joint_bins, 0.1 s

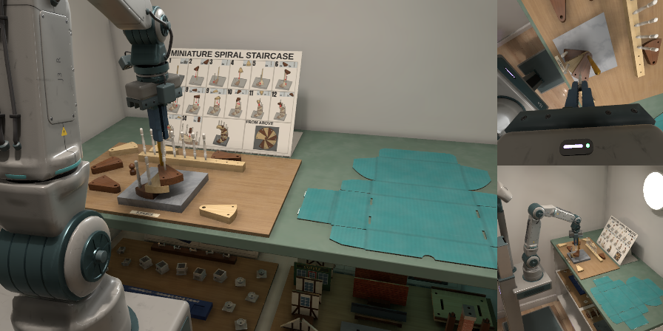R joints -1 7 4 114 -1 59 118, 461 31 175, 0 0 -100, 92 -38 0, 6. Torso joints 472. Camera -319 -362 511, 87 22 -44, 23 -97 -3

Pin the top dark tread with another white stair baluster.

128 126 128 131 128 127 127 13 128
